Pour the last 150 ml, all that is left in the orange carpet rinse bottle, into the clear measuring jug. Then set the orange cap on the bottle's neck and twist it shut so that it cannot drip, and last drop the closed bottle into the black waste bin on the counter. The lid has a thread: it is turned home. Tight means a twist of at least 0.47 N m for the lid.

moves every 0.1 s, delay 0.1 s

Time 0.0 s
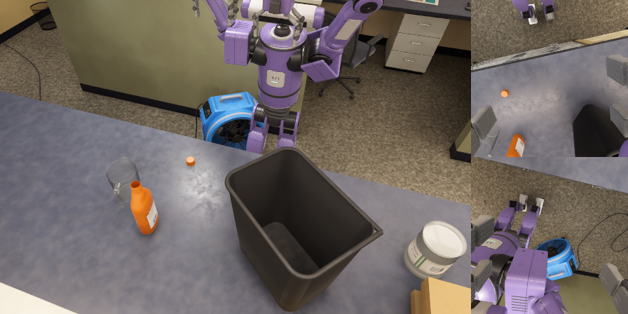C547 R479644558500600500405500532128e457624627 L533644520500600500595500468128e609614538

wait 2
R499500499499502499500
R498501498498504498500
R496501497497506497500
R494501495496509495500
R493501493495512493500e494505507
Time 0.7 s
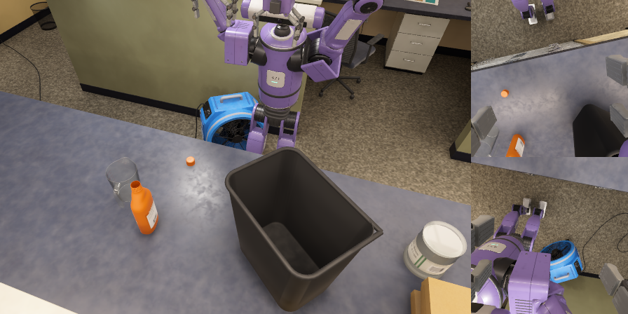C547 R478644557503600497407504538128e455625628 L533644520500600500595500468128e609614538

R491501492495515492500e494506509
R490501490494517491500e491508509
R488501488493519488500e488510510
R486501487493522486500e487512511
R484501485494524484500e486514510
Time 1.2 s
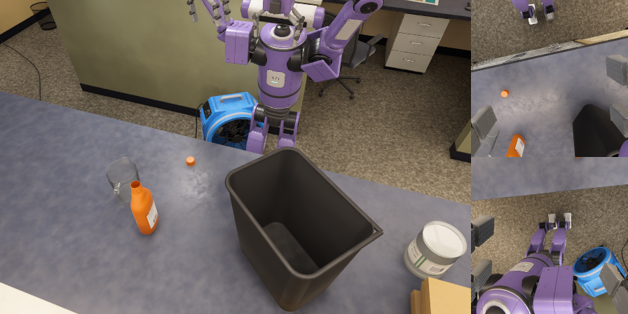C547 R473645551517597483425524562128e451629633 L533644520500600500595500468128e609614538

R482501483494525482500e484516510
R480500481494527480500e483517511
R479500479496528477500e482519510
R477501477497528473500e481521507
R474501475498529471500e480523507
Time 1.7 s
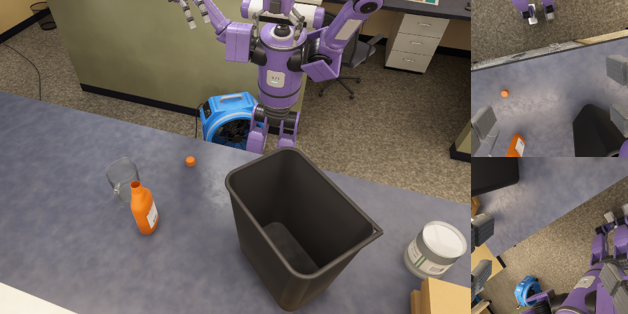C547 R462645542537584460479550584128e442638638 L533644520500600500595500468128e609614538

R471502473500530469500e479525505
R471503471501529466500
R470506468503528463500
R469507466505527460500e480527497
R468510464507526458500e478530493
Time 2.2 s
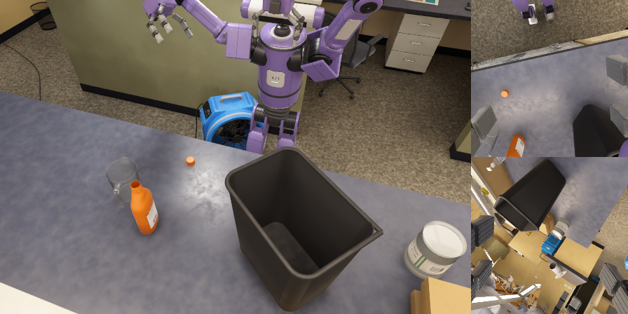C547 R446647526552555435556535575128e431651640 L533644520500600500595500468128e609615538

R469514461508525457500e480528490
R471517459509523455500e482526488
R473521457511521454500
R475525455512520454500
R478531454513518453500e487521478
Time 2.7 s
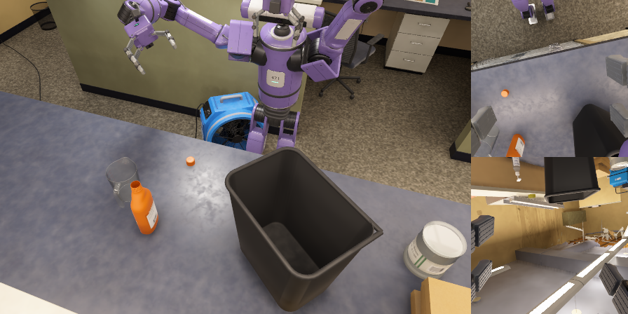C547 R430655504551523417582459539128e420667633 L533644520500600500595500468128e609614538

R483534453514517453500e489519476
R488537451515517452500e490518473
R493543452515516454500e492515471
R497542455514515457500e495510472
R502547457515514458500
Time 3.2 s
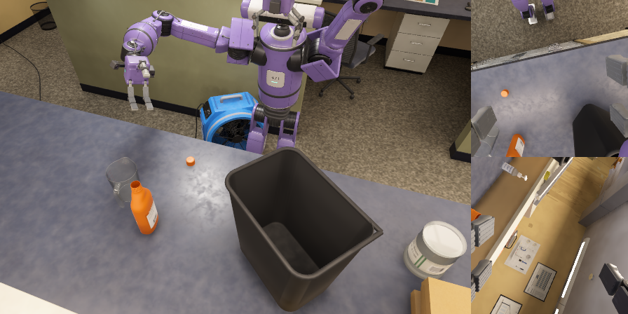C547 R421675478535508407520402499128e413678618 L533644520500600500595500468128e609614538

R505548460515514460500
R508549463515515463500
R510547467514515465500
R511545472513516468500
R511545476512516471500e505498470
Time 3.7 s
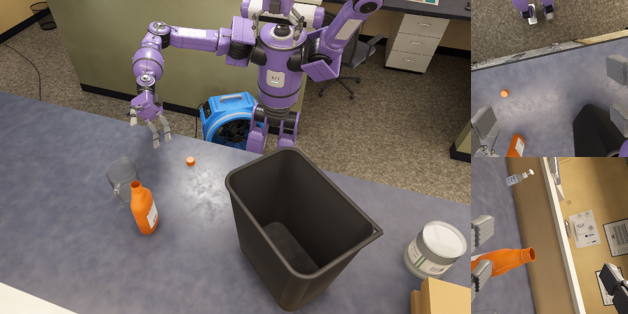C547 R424699457519514403450416478128e413682600 L533644520500600500595500468128e609614538

R511542480510516474500e507495470
R510540484509516476500e508492471
R507534488508516478500e509490473
R505533493507516481500e510490475
R503525494505515484500e511488477
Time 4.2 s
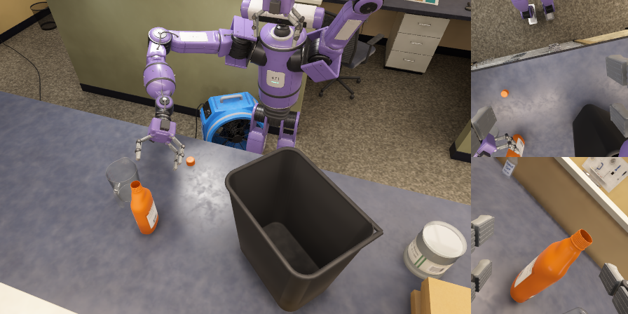C547 R430725445499529404408463490128e416681583 L533644519500600500595500468128e609615537

R502523497504515486500e511488478
R499521499503515488500e511489480
R498516499502513490500e511489483
R496511500501512492500e510490485
R495511503500511494500e509491486
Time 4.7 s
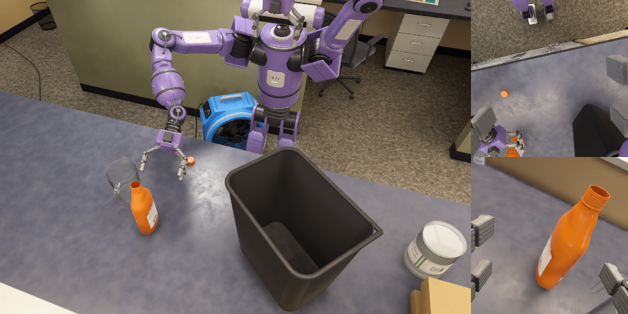C547 R430737443481537409402488515128e422675572 L533644520500600500595500468128e609614538

R496507503499510495500e509491488
R495503501499509496500e508491490
R496503501499507497500e507493492
R497504502499505498500e505496493
R497498501499504498500e504495496
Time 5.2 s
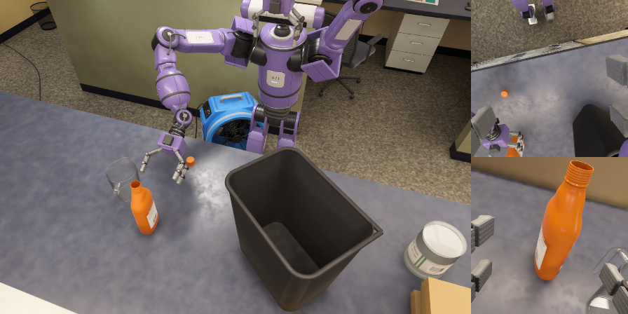C547 R427740444469538413405497532128e426671566 L533644520500600500595500468128e609615538

R498502502500503499500
R499500500
hold
hold
hold
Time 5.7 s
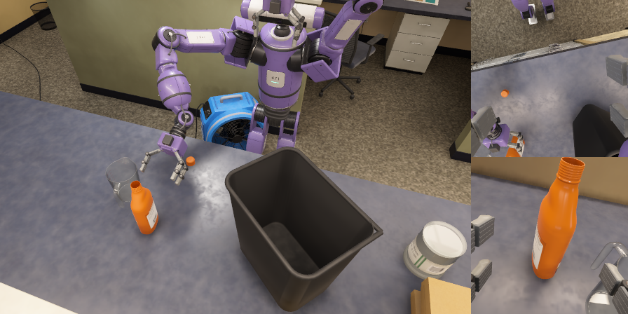C547 R426741445465537414407500537128e427670565 L533644520500600500595500468128e609615538

R497506492500500500472
R493512482
R489518473e510516478
R486521468e512519475
R486520469e512522476
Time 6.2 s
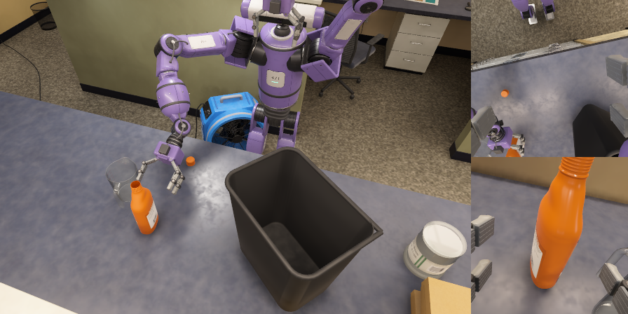C547 R423746438466537414407500537128e430675559 L533644520500600500595500468128e609615538

R488518472e512523478
R489511473e513520480
R490511475e514520481
R492510480e512517485
R494506486
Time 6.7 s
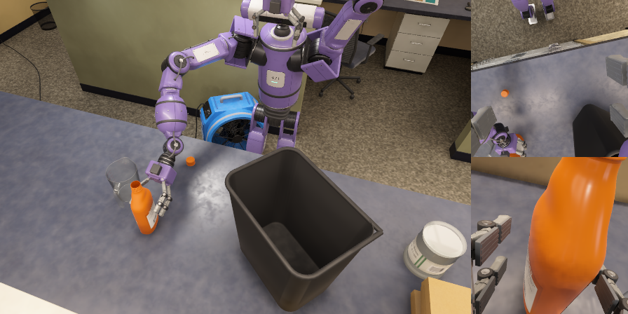C547 R416755420466537414407500537100e437687546 L533644520500600500595500468128e609615538

R497503493
R499500498
R500499501500500500500
R500500501500500500460
R500500500500500500460
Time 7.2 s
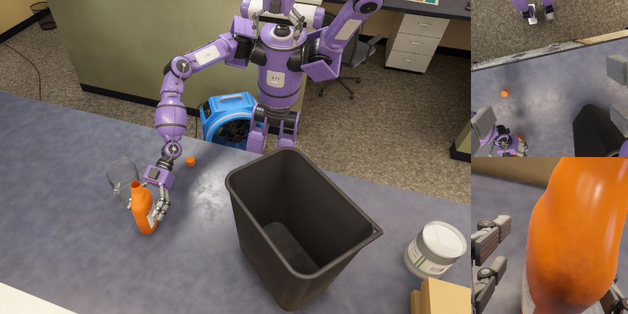C547 R415757418466537414407500537100e440690543 L533644520500600500595500468128e609615538

R499500499500500500460
hold
R500500500500500500460
R500500501500500500460
R501500500500500500460
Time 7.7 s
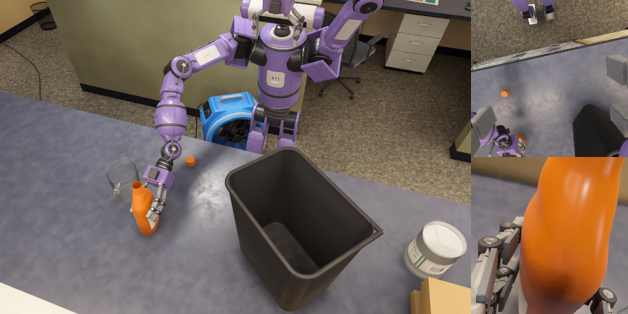C547 R415756417466537414407500537063e440690543 L533644520500600500595500468128e609615538

R500501500500500500490
R500501500500500500490
R500501500500500500490
hold
hold
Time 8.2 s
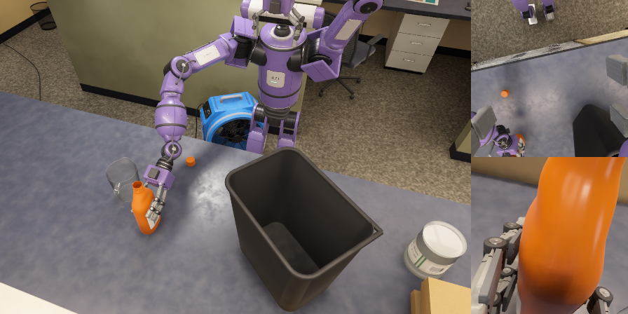C547 R415756418466537414407500537060e439690543 L533644520500600500595500468128e609615538

hold
hold
R500491501
R501481503500500499500
R501474505497501495500
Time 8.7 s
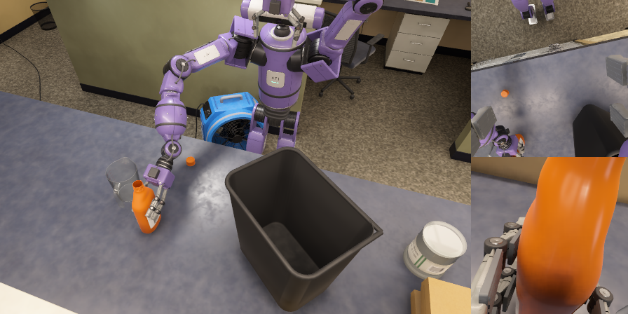C547 R415755418466537414407500537059e439690544 L533644519500600500595500468128e609615538

R502477508495502490500
R502484508493503487500e487497515
R501491506492503485500e487505515
R501496505491502485500e486512515
R502497506491502485500
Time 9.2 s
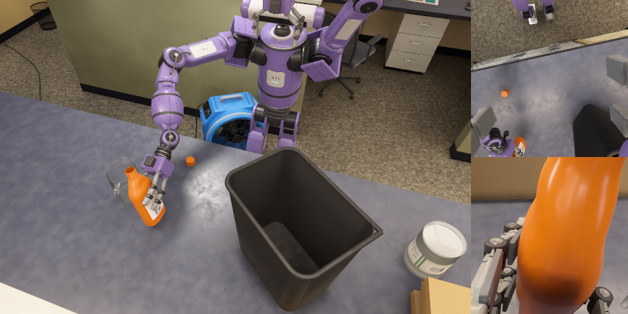C547 R416746421469535412411522540059e433685551 L533644520500600500595500468128e609614538

R502497507491503485500
R502496507491503485500
R501496507492503485500
R501497506492503485500
R502497506491503485500e490523514
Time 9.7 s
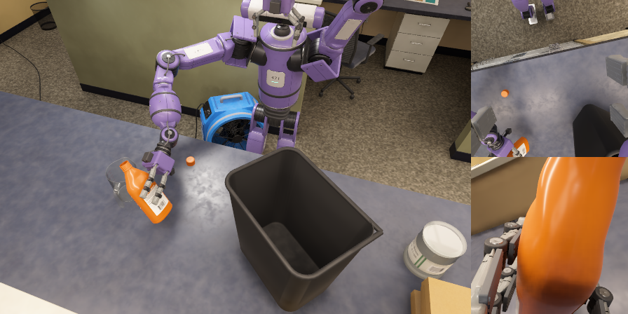C547 R417743425473528408426556538059e426694559 L533644520500600500595500468128e609614538

R502497506491503485500e490527516
R501497507491502485500e492528515
R501496507491502485500e494528515
R502496507491503485500e496529514
R503498506492503485500e498531512
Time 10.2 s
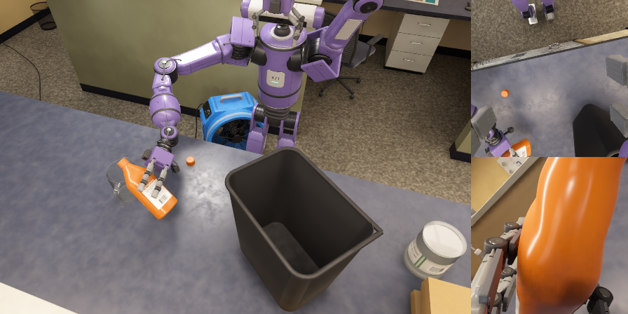C547 R418742429475520405449581530059e421707568 L533644520500600500595500468128e609614538

R502497505491503485500e499531512
R501497506491503486500e501530511
R501498506493502489500e502526509
R501497504495501492500e502519506
R501499502497501495500e502511502
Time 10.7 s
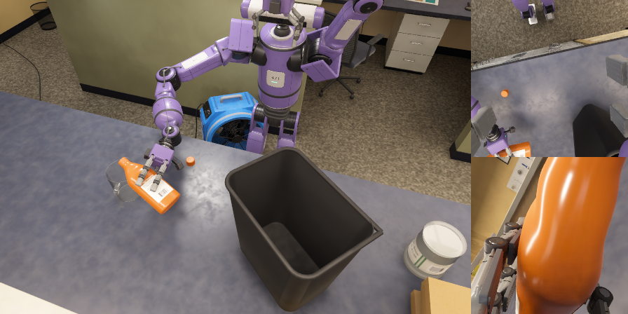C547 R419740432474513404473594520059e421722574 L533644520500600500595500468128e609614538

hold
hold
hold
hold
hold
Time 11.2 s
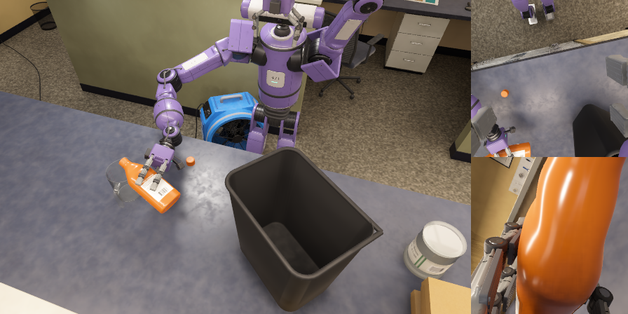C547 R419740432474512404475595518059e422725574 L533644520500600500595500468128e609615538

R500497500497500496500e502510502
R499495500494500492500e505521504
R499494501492500489500e510532505
R498490501490500487500e515538504
R498489502489500486500e517537503
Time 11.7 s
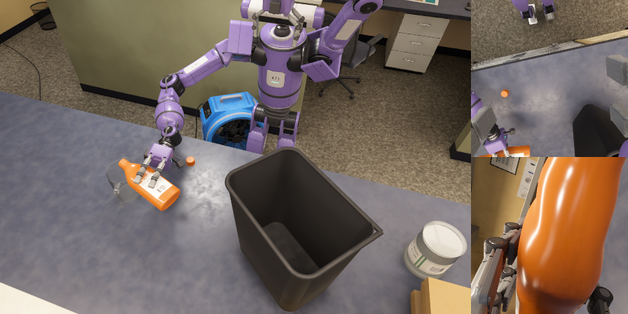C547 R418738432476506403488599509059e424733576 L533644520500600500595500468128e609615538

R498490502490500487500e517533501
R498491501491501489500e517528499
R498492501492501491500e516524498
R498491502493500492500e515520498
R498492503494500492500e515518498
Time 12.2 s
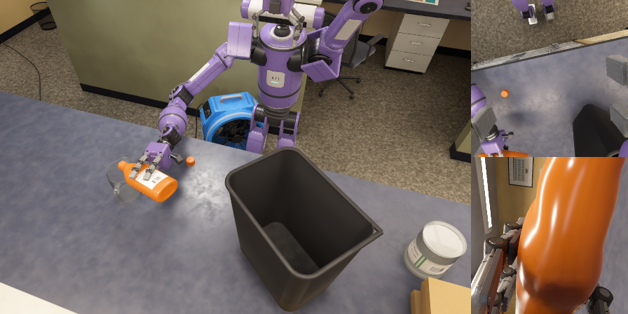C547 R417733433475496403509599494059e432749576 L533644520500600500595500468128e609615538

R498490502494500492500e515516496
R498491502495500492500e514515496
R497490502495500493500e513513496
R497488502494501493500e511510496
R496487503493501492500e511508496
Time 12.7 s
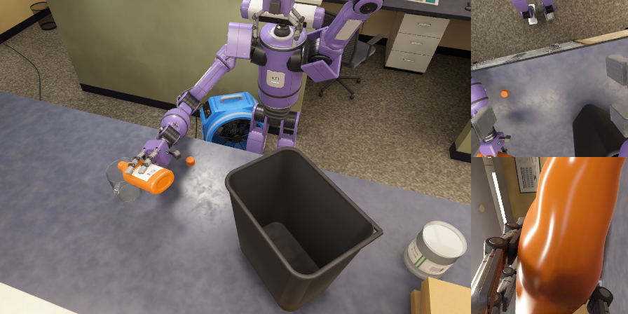C547 R415728434474489404525595482059e440757574 L533644519500600500595500468128e609615538

R496488504494500492500e512509496
R495488504494500492500
R494490504494500491500
R494489505493500491500
R493487506492500490500
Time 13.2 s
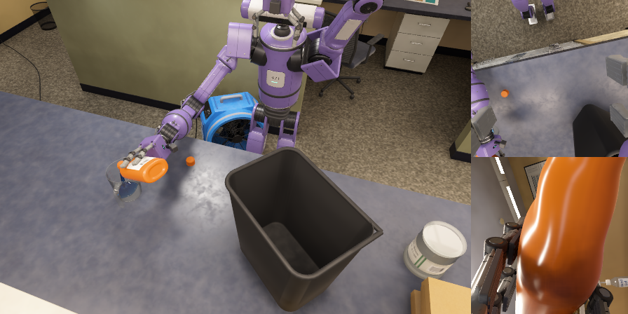C547 R413722436472483406539588472059e445761572 L533644520500600500595500468128e609615538

R491487507492500489500
R490487507492501489500e515508493
R490488507491501488500e516508492
R489489508491500488500e515507493
R488489509491500489500e515506493
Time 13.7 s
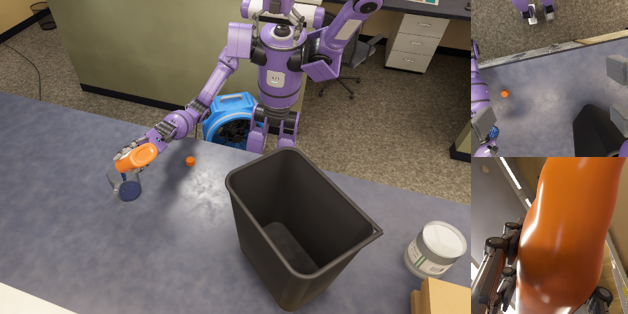C547 R408715440467474409556572459059e451765570 L533644520500600500595500468128e609615538

R488490509491500489500e515505492
R490492507493501490500
R493494505495501493500
hold
hold
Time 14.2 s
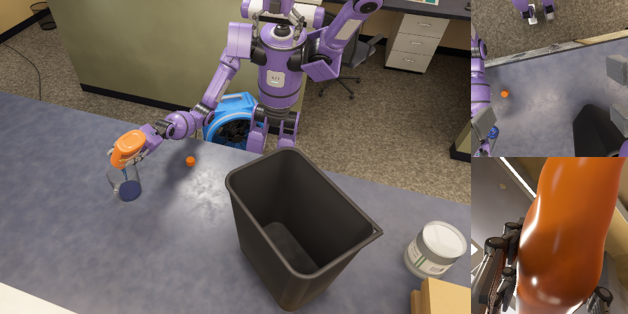C547 R402710444461469413568553450059e458767566 L533644520500600500595500468128e609614538

R500499500
hold
hold
R500500500
hold
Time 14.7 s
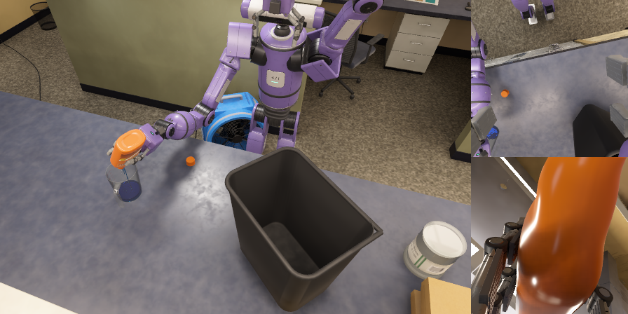C547 R402710444461468414568553450059e458767566 L533644520500600500595500468128e609614538

hold
hold
hold
hold
hold
